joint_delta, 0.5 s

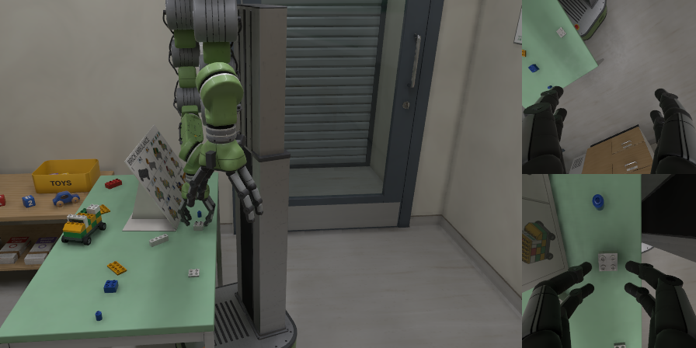R joints -78 -30 29 78 152 93 73, 128 39 766, 0 0 -100, -92 39 0, 47, tips 18 -32 146, 18 32 146, -18 31 146, -18 -32 146. L joints 75 -28 84 61 73 -162 -51, 178 555 1081, 0 0 -100, -65 76 0, 126, tips 18 74 147, 18 -74 147, -18 -74 147, -18 74 147. Torso joints 847. Base. Camera 405 1348 1507, -34 -85 -40, -93 37 0

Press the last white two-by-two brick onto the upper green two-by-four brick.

R500536464456523443522466t500512499i500486498m500487499r500513499 B500500500
